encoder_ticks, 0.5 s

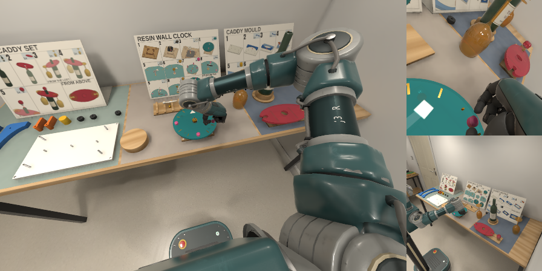R joints 107 32 -120 105 -103 98 -34, 522 -164 40, 0 -1 -100, 26 -97 1, 12, tips 17 28 106, 18 66 108, 6 44 74, -10 41 66, -21 39 59. Torso joints 581. Base. Head -14 53. Camera 126 -21 494, 59 -14 -80, -24 -97 0
3264,2411,688,3248,879,3164,1660,12,17,28,106,18,66,108,6,44,74,-10,41,66,-21,39,59,581,0,0,2048,1892,2648

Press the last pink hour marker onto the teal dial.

3263,2412,688,3248,879,3163,1660,3,17,33,106,18,58,108,6,43,74,-10,41,66,-21,39,59,581,0,0,2048,1893,2648
